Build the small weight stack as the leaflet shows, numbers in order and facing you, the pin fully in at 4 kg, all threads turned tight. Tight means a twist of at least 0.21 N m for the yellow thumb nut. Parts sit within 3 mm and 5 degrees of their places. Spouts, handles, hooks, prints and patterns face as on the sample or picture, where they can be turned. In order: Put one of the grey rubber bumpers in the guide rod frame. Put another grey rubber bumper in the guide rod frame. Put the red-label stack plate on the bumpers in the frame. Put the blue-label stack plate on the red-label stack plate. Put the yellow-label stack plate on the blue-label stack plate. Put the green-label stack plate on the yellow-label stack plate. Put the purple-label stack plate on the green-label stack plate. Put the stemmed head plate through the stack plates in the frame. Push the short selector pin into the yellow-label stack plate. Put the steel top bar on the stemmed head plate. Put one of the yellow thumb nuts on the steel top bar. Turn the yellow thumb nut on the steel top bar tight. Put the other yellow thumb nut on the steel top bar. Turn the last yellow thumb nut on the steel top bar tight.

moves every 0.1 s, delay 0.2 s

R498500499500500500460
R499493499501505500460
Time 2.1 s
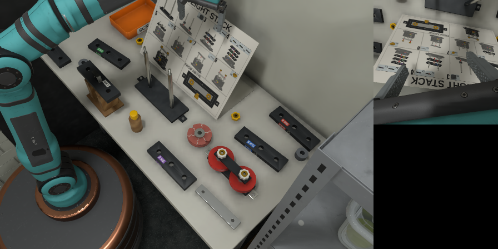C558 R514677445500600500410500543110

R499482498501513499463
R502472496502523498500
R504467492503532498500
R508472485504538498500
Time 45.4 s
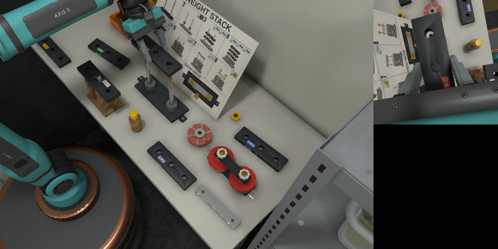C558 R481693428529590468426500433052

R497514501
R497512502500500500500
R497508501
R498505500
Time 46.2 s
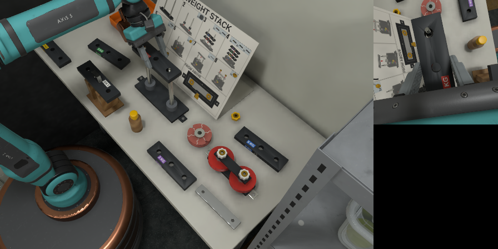C558 R481700429529590467425500434052

R499501499500500500510
hold
hold
R500502500
R499502500499500499500
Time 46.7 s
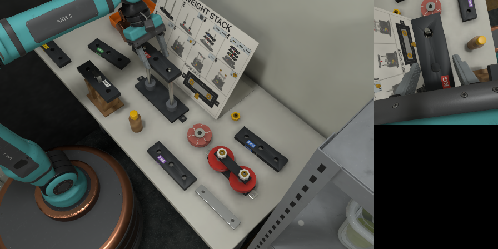C558 R481700429529590467425500434062

R496501504496500496500
R492501508491500492500
R488500512488500489500
R487500513486500487500
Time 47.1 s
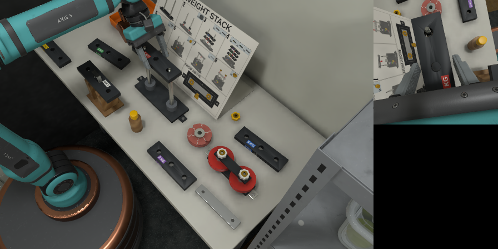C558 R480700430533587463425500434062

R487500512486500488500
R489499510488500489500
R493500507492500493500
hold
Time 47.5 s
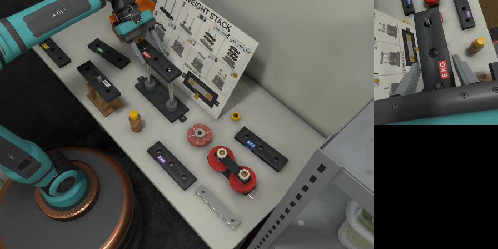C558 R476700434544575450425500434062

hold
hold
hold
hold
R499500499500500500474
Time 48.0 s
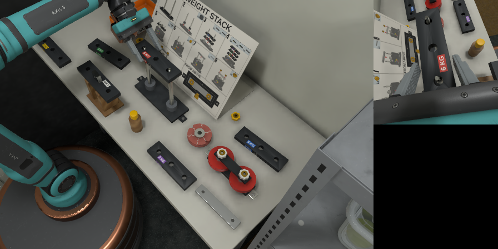C558 R475700435547572448425501434062

R498500499
hold
hold
hold
hold
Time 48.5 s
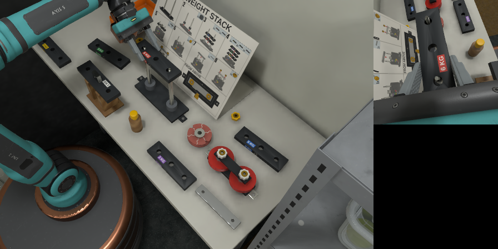C558 R475700435547572448425500434052

R500501498
R501502497
R502508497
R501516497
R501531498
R501548498
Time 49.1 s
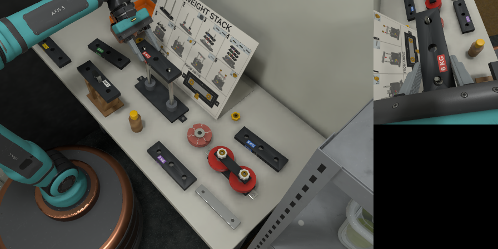C558 R475700435547571448425501434052

R501563497
R502570497502500500500
R501501500500500500500
hold
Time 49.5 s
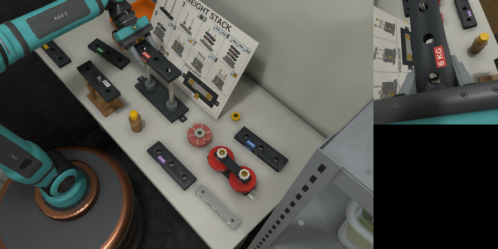C558 R475708435547571448425501434052

hold
hold
hold
R500501499500500500510
hold
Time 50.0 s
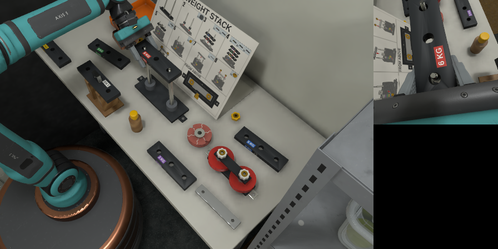C558 R475708435547571448425501434052

hold
R499500499
hold
R499495499
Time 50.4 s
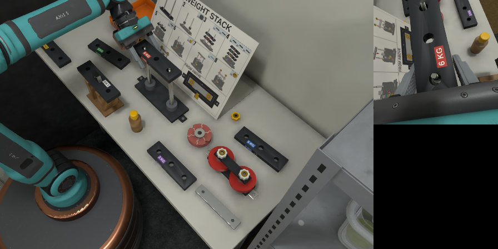C558 R475708435547571448425501434062

R499486499
R499480499500499500500
R499478498500499501500
R499483498
hold
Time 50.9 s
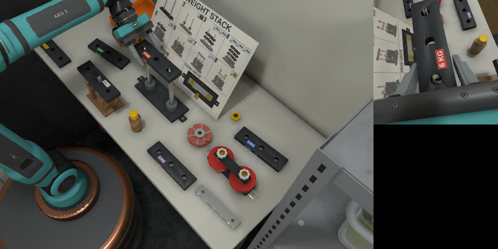C558 R475703435547571448425501433062

hold
R500500500
hold
hold
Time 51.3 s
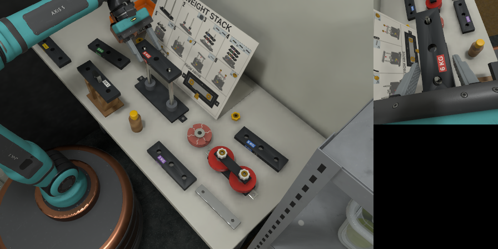C558 R475700435547572448426500433062

hold
R499500499500500500474
hold
hold
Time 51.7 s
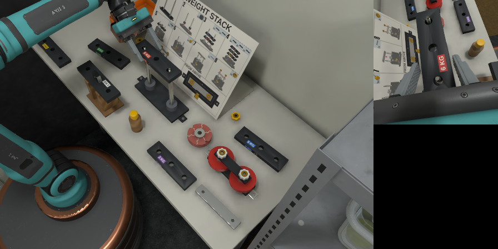C558 R475700435547572448426500433062

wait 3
R500500499
R501499498
hold
R501499497
hold
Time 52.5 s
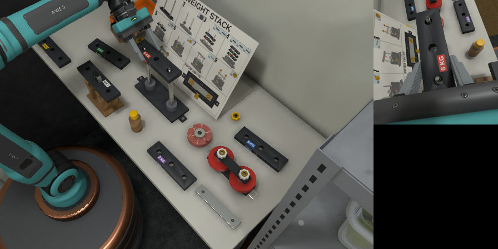C558 R476700435546572448426500433052

hold
hold
hold
R499501500498500498500
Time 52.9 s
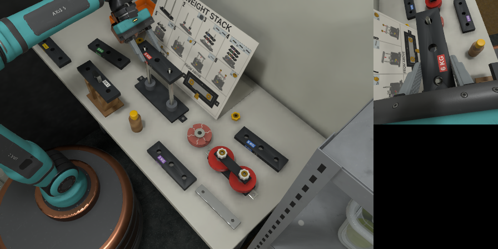C558 R476700434546573449426500433052

R498505500
R498513500
R498521499498500498500
R499532499
R499540499499500498500
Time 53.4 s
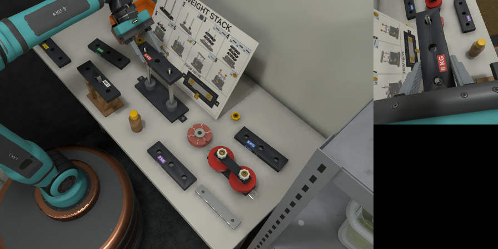C558 R476703435546572449426500433052

R499546500500500498500
R499548499501500497500
R499548500
R499546500500500497500
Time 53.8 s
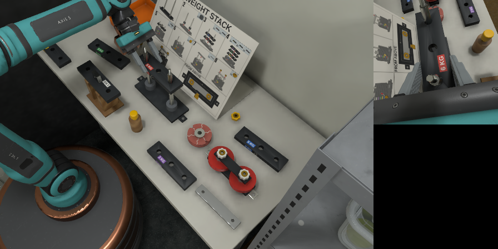C558 R476717435547572449426501433052

R499540500
R499532500
R499523499
R499515499
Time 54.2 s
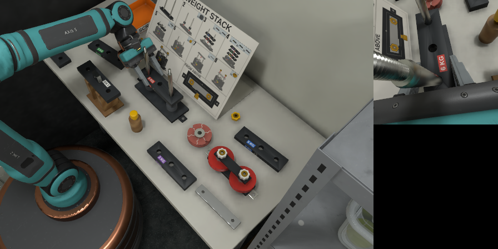C558 R476733435548571449425503433052

R499507499
hold
hold
R499499500
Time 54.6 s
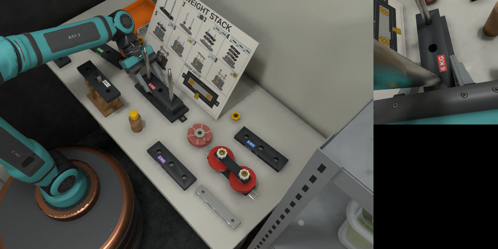C558 R476738434549571449426503433052

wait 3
R499498500
hold
hold
R499498500500500499520
hold
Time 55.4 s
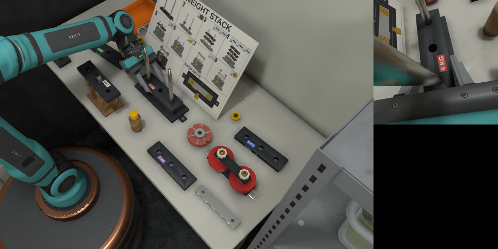C558 R476738434549571449425503433052

hold
hold
hold
hold
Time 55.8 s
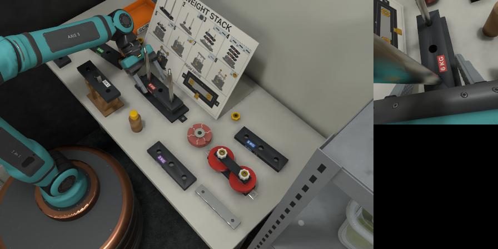C558 R476738435549570449426504433072

hold
hold
R500502499
hold
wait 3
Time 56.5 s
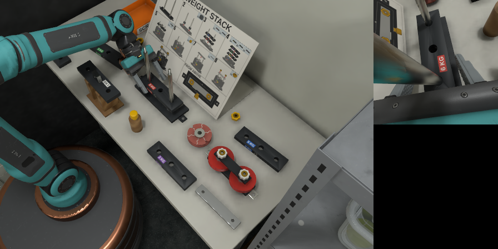C558 R476738435549570449426504433072

R499489499
R498475500
R498457500
R497445501500500500504
R498437501
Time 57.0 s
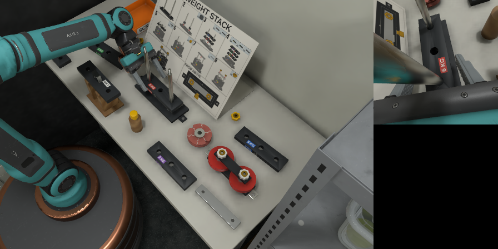C558 R476731435549571449426504433072

R497433502
R498431501501500501500
R500432499502500502500
R507434494503499503500
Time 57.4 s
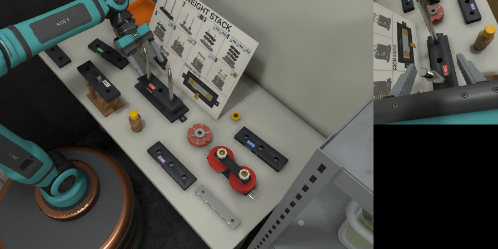C558 R475709435549571449426503433076

R516439488503499503500
R529452480503499504500
R542468471503499504500
R551489465502499504500
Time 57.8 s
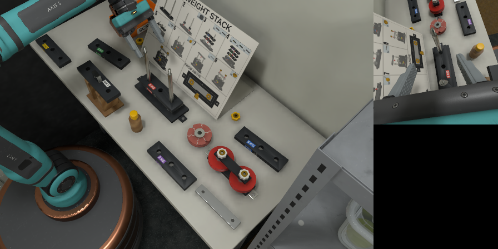C558 R479688433546575453426503433076

R555503462502499503500
R555513462502499502500
R556516462502499502500
R556518462502499502500
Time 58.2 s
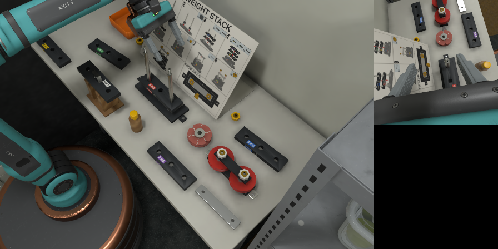C558 R497686421543578455427501432076

R556518461502499502500
R556519462502499502500
R556518461502499502500
R556518462502499502500
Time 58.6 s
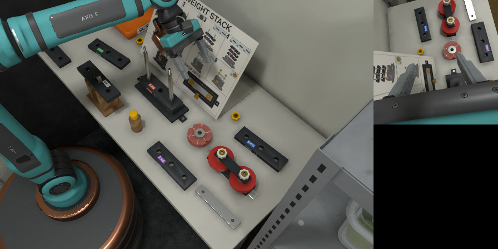C558 R516692409541581458428501431076

R555518462503499502500
R555518462503499502500
R555518462502499502500
R555520462502499503500
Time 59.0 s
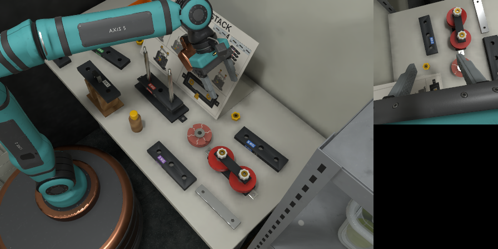C558 R535697396539584461428501430076

R553523463502499503500
R549531466503499503500
R543540470503498502500
R534551476503498502500
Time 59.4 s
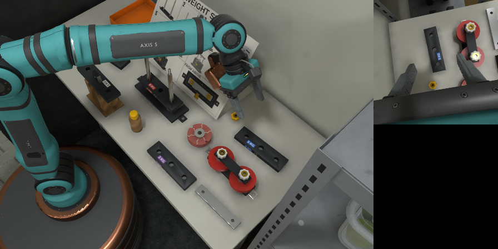C558 R553705384536586464429500429076

R525558482503498503500
R514562489
R506560495502499502500
R500550499
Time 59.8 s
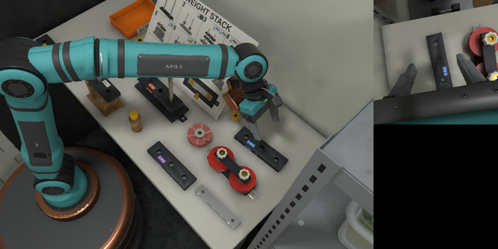C558 R564723377533589468431500428076

R499536500502500501500
R499520500501500501500
hold
hold
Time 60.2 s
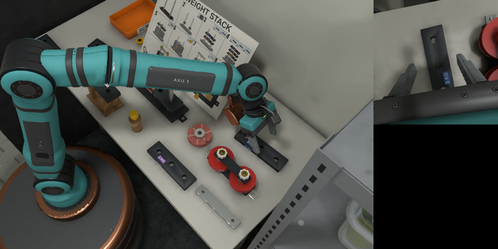C558 R564737377532590469431500428076

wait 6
R498500500
hold
hold
R498511500
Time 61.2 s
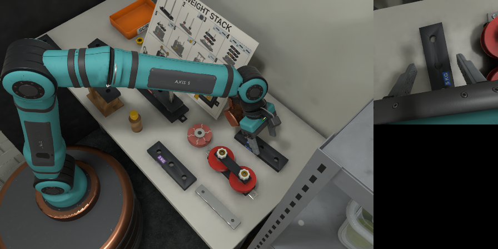C558 R564738377532590469431500428076

R498521500
R498529500
R499527500
R498518500
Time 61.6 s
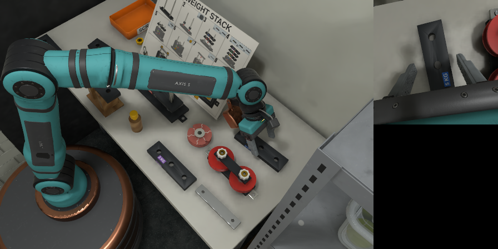C558 R564743377532590469431500428076

hold
hold
R499500499500500500460
hold
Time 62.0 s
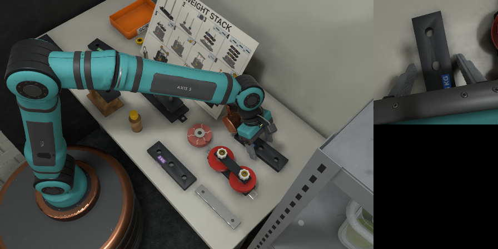C558 R564748377532590469431500428076

hold
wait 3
R499489500
R499475500
R499456500
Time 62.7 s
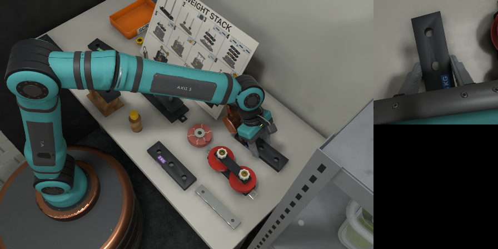C558 R564748377532590469431500428052

R498440500
R497429500500501499500
R496427501
R493428503
